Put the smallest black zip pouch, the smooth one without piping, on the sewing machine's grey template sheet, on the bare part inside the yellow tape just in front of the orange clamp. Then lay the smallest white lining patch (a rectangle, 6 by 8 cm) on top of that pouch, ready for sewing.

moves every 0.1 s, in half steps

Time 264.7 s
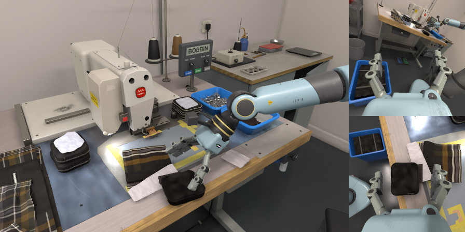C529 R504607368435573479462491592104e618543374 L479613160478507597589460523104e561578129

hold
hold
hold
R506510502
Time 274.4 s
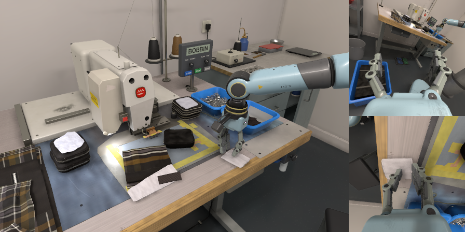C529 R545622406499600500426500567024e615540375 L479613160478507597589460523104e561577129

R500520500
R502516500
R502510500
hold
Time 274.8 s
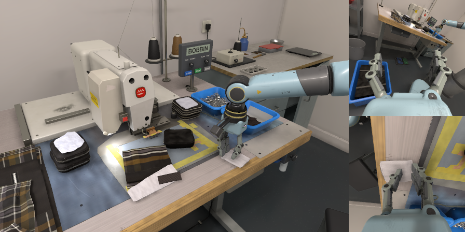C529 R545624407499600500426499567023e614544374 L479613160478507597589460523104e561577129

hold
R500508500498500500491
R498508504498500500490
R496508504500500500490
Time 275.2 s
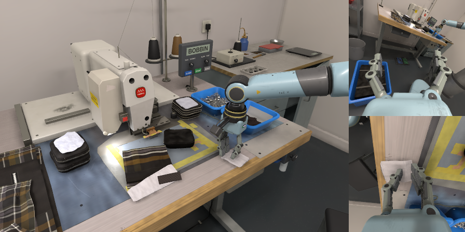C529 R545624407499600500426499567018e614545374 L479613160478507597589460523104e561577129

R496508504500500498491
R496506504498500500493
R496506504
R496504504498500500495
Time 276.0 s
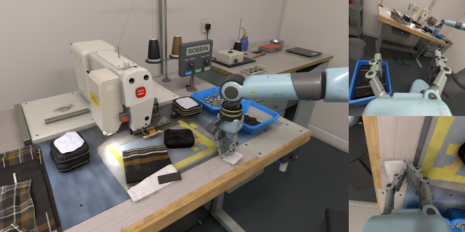C529 R543624409500600500426500567002e611548372 L479613160478507597589460523104e561577129

R488472510500498502500
R482458516502492504500
R476450522504484508500
R474450526506476510500
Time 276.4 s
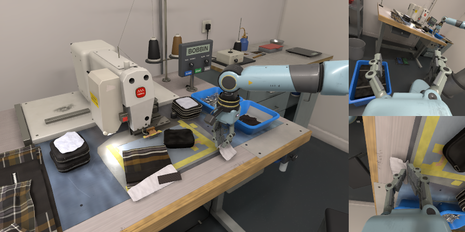C529 R539616413497600501422497563003e609545374 L479613160478507597589460523104e561577129

R474460528508470512500
R480476528508468514500
R484488528508468514500
R486492528508468514500
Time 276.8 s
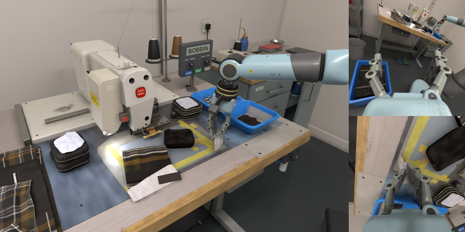C529 R534610418487599505411486542002e610540376 L479613160478507597589460523104e561577129

R484494526508468514500
R482496524508468514500
R480498522508468514500
R476500516508468514500
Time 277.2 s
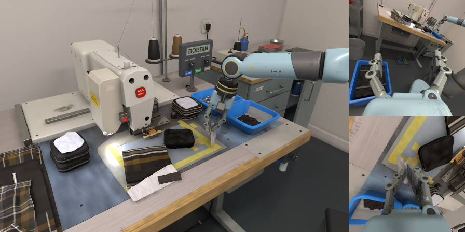C529 R530609424476597506405475519002e609540376 L479613160478507597589460523104e561577129

R474502512508470514500
R474502510506472512500
R476502510506474510500
R482502508506482508500
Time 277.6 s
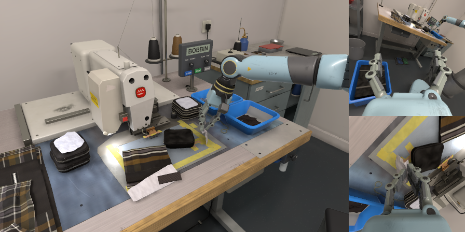C529 R525610426466594504406466497003e606544375 L479613160478507597589460523104e561577129

R490500504504488506500
hold
hold
hold
hold
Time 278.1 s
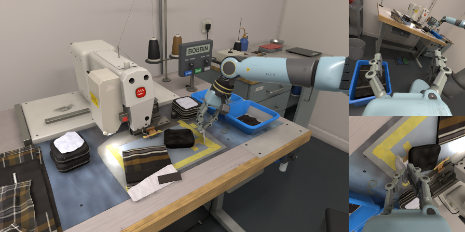C529 R523610427463593504407464492003e605545374 L479613160478507597589460523104e561577129

hold
R484504500
R466508498
R448512493
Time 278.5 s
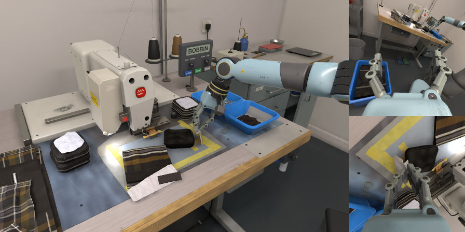C529 R519611427463593503407464492003e601548373 L479613160478507597589460523104e561577129

R442512491
R444510491
R450508493
R454508495
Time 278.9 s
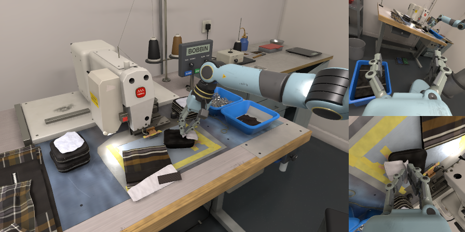C529 R507613425463593504407464492002e586553368 L479613160478507597589460523104e561577129

R456508495500500500500
R462508494
R468506496
R482502498
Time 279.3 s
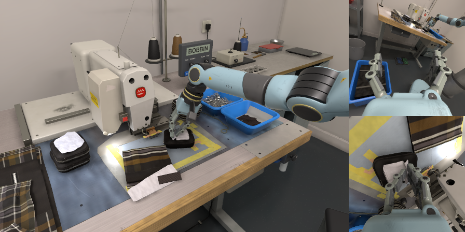C529 R499615425463593503407464492003e574552364 L479613160478507597589460523104e561577129

hold
hold
hold
R500498500500500500525
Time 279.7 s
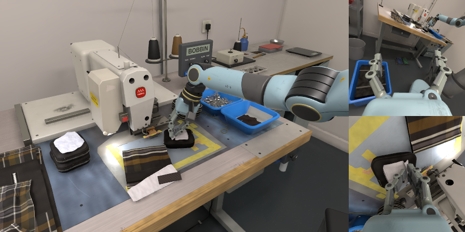C529 R499615425464593504407464492004e574551364 L479613160478507597589460523104e561577129

hold
hold
hold
R502498500500500500507
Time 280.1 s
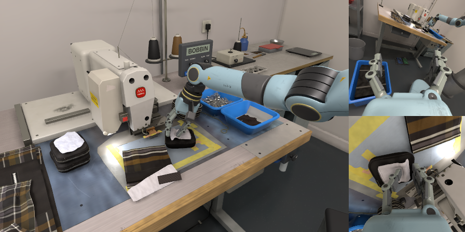C529 R499614424464593504407464492027e573551364 L479613160478507597589460523104e561577129

R502486498
R504470498502500502531
R514454488506500504500
R526442474510500508540
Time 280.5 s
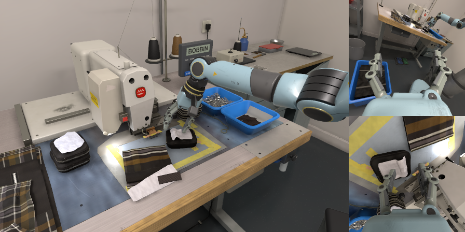C529 R501607423462592507408462491060e581553366 L479613160478507597589460523104e561577129

R532440462512500512540
R537442456514500514537
R529456456510500510500
R518470466506498506500
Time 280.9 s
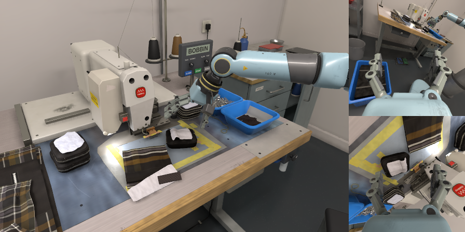C529 R508597413455588515411456487104e606543375 L480613160478507597589460523104e561577129

R508484484502498504500
hold
R500498500
hold
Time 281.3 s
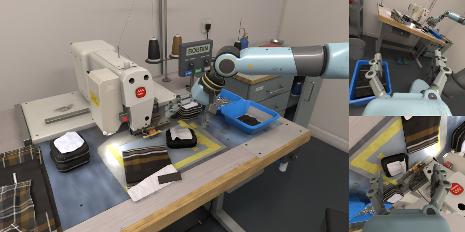C529 R508596412454587516412455486104e610537377 L479613160478507597589460523104e561577129

hold
hold
hold
hold
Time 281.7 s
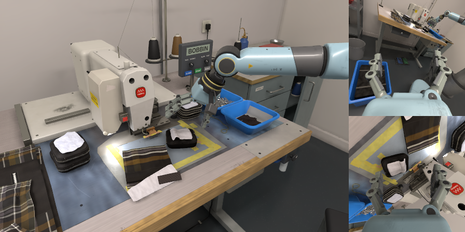C529 R508596412454587515412455486104e610537377 L479613160478507597589460523104e561577129

hold
hold
hold
hold
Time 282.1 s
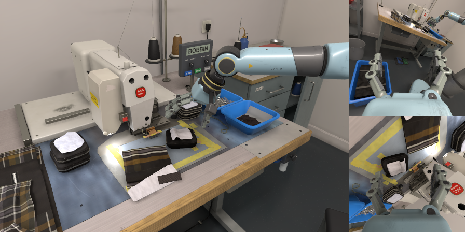C529 R508596412454587515412455486104e610537377 L479613160478507597589460523104e561577129

done
